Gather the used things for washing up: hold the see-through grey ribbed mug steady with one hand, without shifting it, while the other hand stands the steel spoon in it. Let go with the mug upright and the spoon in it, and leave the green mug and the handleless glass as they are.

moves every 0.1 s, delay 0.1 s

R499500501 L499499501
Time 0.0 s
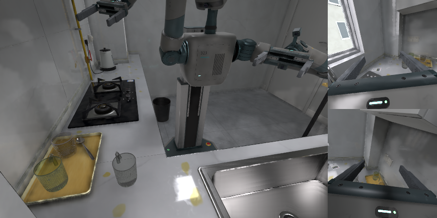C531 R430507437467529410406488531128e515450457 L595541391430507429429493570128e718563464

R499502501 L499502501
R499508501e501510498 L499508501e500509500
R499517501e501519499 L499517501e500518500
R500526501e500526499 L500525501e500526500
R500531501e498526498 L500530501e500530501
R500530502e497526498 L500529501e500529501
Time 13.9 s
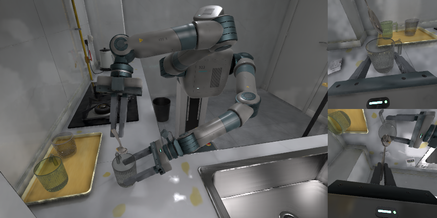C531 R465579348495581442600508502011e550516412 L462632357409535477476500597082e594590416

R501508501
R501519501
R501528501
R501537501
R500542501
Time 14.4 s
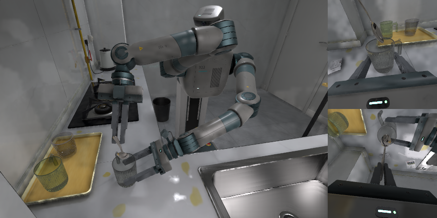C531 R465587348495581442600508502011e550519410 L462632357409535477476500597082e595590416

R500543501e497522487
R500539501
R501532502
R501526502
R501519501
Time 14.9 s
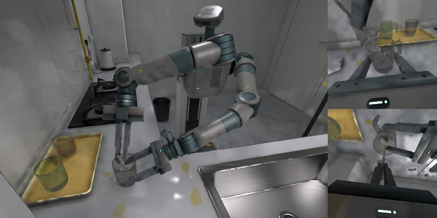C531 R465605347495581442600508502011e549528405 L462632357409535477476500597082e595590416

R501514501
R501509502
R501505502
hold
hold
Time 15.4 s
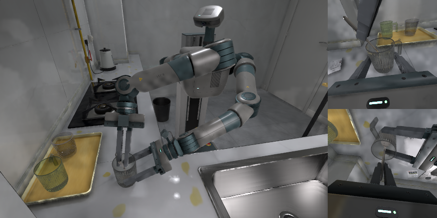C531 R465611347495581442600508502011e549532403 L462632357409535477476500597082e595590416

hold
R501498501500499500524
hold
hold
hold
hold
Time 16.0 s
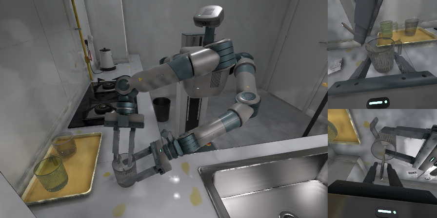C531 R465611347495581442600508503035e549532403 L462632357409535477476500597082e595590416

hold
L501498502499500501540
R501495503 L501498502499500501540
R501489506 L501498502500500500534
R502478511
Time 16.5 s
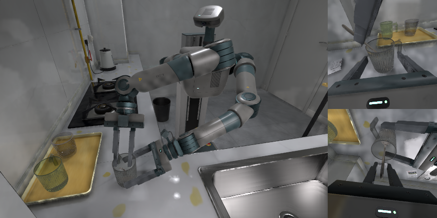C531 R465611348495581442600508503035e549532403 L462632358409534477476500597122e595590416

R502467515
R503456519 L504497503
R503449522 L509495504
R503448522e506469520 L519491505
R503452520e505471519 L529488507
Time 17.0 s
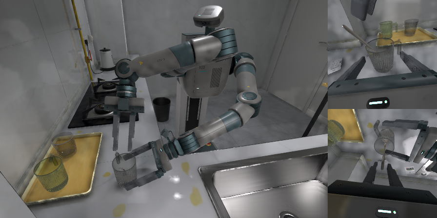C531 R466596354495581442600508503035e551523408 L463631358409535477476500597127e596589416

R502464515e503479514 L537482509
R501476510e502488508 L541477511
R501488505e501496503 L539474511
Re501499501 L535474510
L526479508
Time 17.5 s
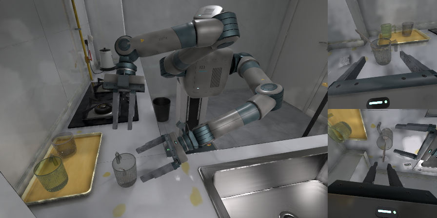C531 R466581360495581442600508503035e552513415 L478624362409535476475500597127e614575411

L517484506
L509491504
L504496502
hold
hold
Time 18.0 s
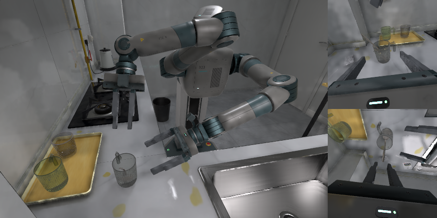C531 R466581360495581442600508503035e552513415 L486618364409535477475500597127e622568410

hold
hold
hold
hold
hold
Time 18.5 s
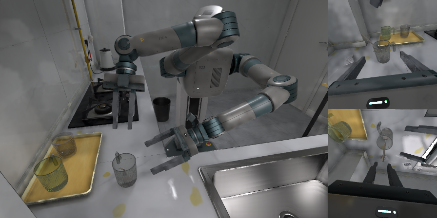C531 R467581360495581442600508503035e552513415 L485618364409535477476500597127e622568410

hold
hold
hold
hold
hold
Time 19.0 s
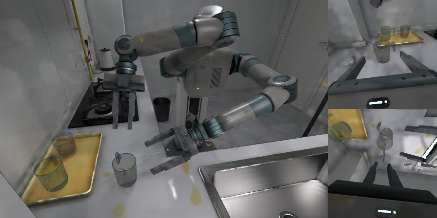C531 R467581360495581442600508503035e552513415 L485618364409535477476500597127e622568410

done
